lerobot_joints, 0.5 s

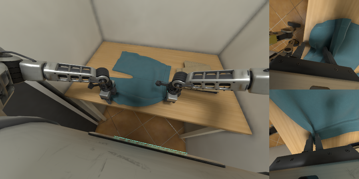R joints 79 31 -118 97 -108 58 -16, 409 -135 15, 5 0 -100, 100 0 5, 9. L joints 63 52 -100 110 -115 68 -27, 344 217 16, -4 0 -100, 100 -1 -4, 60. Torso joints 482. Base. Head 12 57. Camera 107 14 542, 53 11 -84, 20 -98 0
{"right_j1.pos": 79.4, "right_j2.pos": 30.9, "right_j3.pos": -118.0, "right_j4.pos": 96.7, "right_j5.pos": -108.1, "right_j6.pos": 57.7, "right_j7.pos": -15.8, "right_grip.pos": 8, "left_j1.pos": 63.4, "left_j2.pos": 52.4, "left_j3.pos": -100.5, "left_j4.pos": 109.7, "left_j5.pos": -115.4, "left_j6.pos": 68.2, "left_j7.pos": -26.9, "left_grip.pos": 54, "t1.pos": 482.4, "forward.pos": 0.0, "left.pos": 0.0, "turn_left.pos": 0.0, "pan.pos": 11.6, "tilt.pos": 57.2}

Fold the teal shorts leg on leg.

{"right_j1.pos": 79.1, "right_j2.pos": 30.8, "right_j3.pos": -118.1, "right_j4.pos": 96.2, "right_j5.pos": -108.0, "right_j6.pos": 57.6, "right_j7.pos": -16.0, "right_grip.pos": 6, "left_j1.pos": 62.4, "left_j2.pos": 53.0, "left_j3.pos": -101.1, "left_j4.pos": 111.8, "left_j5.pos": -120.6, "left_j6.pos": 67.2, "left_j7.pos": -23.6, "left_grip.pos": 54, "t1.pos": 482.0, "forward.pos": 0.1, "left.pos": 0.0, "turn_left.pos": 0.0, "pan.pos": 11.7, "tilt.pos": 57.2}
